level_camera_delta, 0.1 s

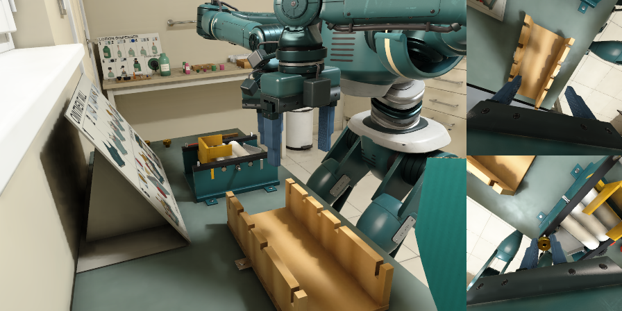R 69 269 732, 1 100 0, -94 1 33, 23. L 92 205 500, 0 100 -1, 88 0 48, 87. Base. Camera 384, -2 38 92, 100 6 0

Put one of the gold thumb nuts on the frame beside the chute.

R499505500500498501477 L500500500 B500500500
